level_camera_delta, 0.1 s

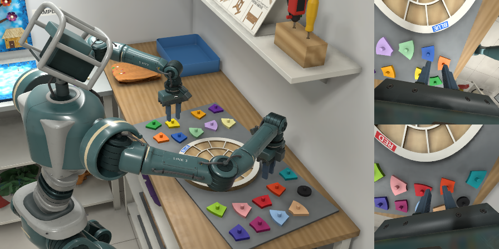R 296 1084 1346, -1 100 1, 61 0 79, 28. L -42 1050 1652, 0 100 0, -89 0 -46, 29. Base. Camera 1179, 1 55 84, 100 -1 0

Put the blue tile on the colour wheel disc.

R533518505500500499500 L517546517500463499499 B500500500
